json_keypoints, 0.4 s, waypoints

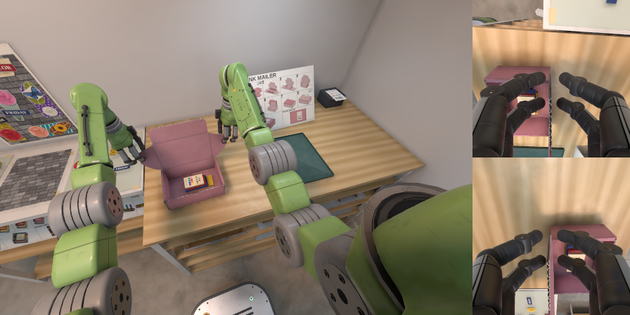R 652 -168 1001, 1 14 -99, -100 2 0, 16, tips 18 -17 145, 18 15 145, -18 15 145, -18 -15 145. L 658 174 1002, 0 -13 -99, 100 -1 0, 15, tips 18 16 145, 18 -15 145, -18 -15 145, -18 15 145. Base. Head -19 50. Camera 109 -25 1540, 61 -21 -77, -32 -95 0
{"right": {"points": [651.6, -184.9, 1120.2, 670.4, -168.2, 1001.5, 634.1, -167.6, 1001.4], "thumb": [18.4, -17.4, 145.1], "index": [18.4, 14.9, 144.9], "middle": [-18.4, 15.5, 144.8], "ring": [-18.4, -15.2, 144.9]}, "left": {"points": [658.3, 189.8, 1120.4, 675.9, 173.5, 1001.5, 640.7, 173.9, 1001.5], "thumb": [18.3, 16.4, 145.3], "index": [18.4, -14.7, 145.0], "middle": [-18.4, -15.2, 144.8], "ring": [-18.4, 15.3, 144.9]}, "base": [0.0, 0.0, 0.000], "head": [-0.329, 0.869]}

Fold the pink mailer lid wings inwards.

{"right": {"points": [653.0, -151.4, 1119.5, 662.7, -136.5, 1000.4, 643.3, -132.1, 1001.0], "thumb": [18.4, 4.5, 136.1], "index": [18.4, -14.5, 130.7], "middle": [-18.4, -14.2, 130.6], "ring": [-18.4, 15.0, 130.7]}, "left": {"points": [658.4, 156.0, 1119.4, 667.9, 141.5, 1000.3, 648.3, 137.6, 1000.9], "thumb": [18.3, -4.6, 137.3], "index": [18.4, 13.6, 131.7], "middle": [-18.4, 12.1, 132.5], "ring": [-18.4, -12.0, 132.6]}, "base": [-0.1, -0.1, 0.000], "head": [-0.328, 0.869]}
